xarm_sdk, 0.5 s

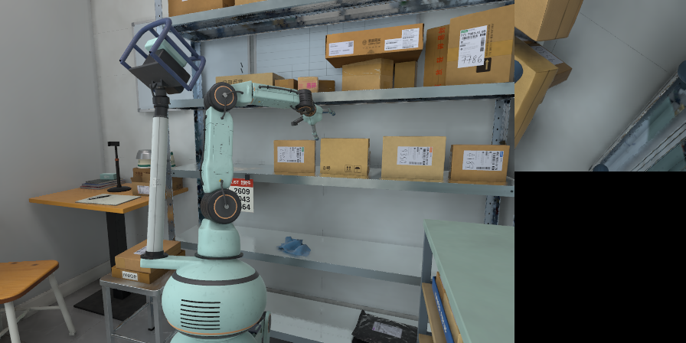R 477 -350 1170, 90 -27 -33, 33 -8 94, 140, tips 0 -78 147, 68 39 147, -67 39 147. Base. Camera -1052 -284 1169, 98 15 -15, 14 -99 -2
arm.set_servo_cartesian([477.5, -350.2, 1170.4, 109.6, 1.1, 73.6])
arm.set_gripper_position(839)
arm.move_thumb(0.0, -78.3, 146.7)
arm.move_index(67.5, 39.3, 146.5)
arm.move_middle(-67.3, 39.5, 146.7)
base.move(0.0, 0.0, 0.0)

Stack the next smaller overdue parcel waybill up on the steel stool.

arm.set_servo_cartesian([490.2, -350.4, 1167.9, 109.5, 1.0, 73.6])
arm.set_gripper_position(840)
arm.move_thumb(0.0, -78.2, 146.7)
arm.move_index(68.0, 39.9, 147.1)
arm.move_middle(-67.0, 39.7, 147.3)
